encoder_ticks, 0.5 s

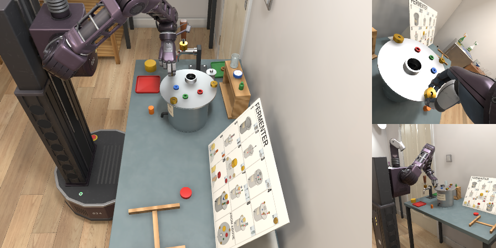R joints 133 -6 -136 101 -54 81 -17, 419 -29 943, 0 0 -100, 0 -100 0, 18, tips 12 22 104, 20 53 106, 5 53 106, -9 36 47, -18 35 43. Torso joints 585. Base. Camera 454 -961 1722, 2 65 -76, 100 -1 1
3557,1975,497,3193,1438,2968,1854,18,12,22,104,20,53,106,5,53,106,-9,36,47,-18,35,43,585,0,0,2048

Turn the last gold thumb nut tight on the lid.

3572,2054,561,3365,1171,2896,1722,32,12,14,104,20,64,105,5,63,105,-9,36,47,-18,35,44,585,0,0,2048
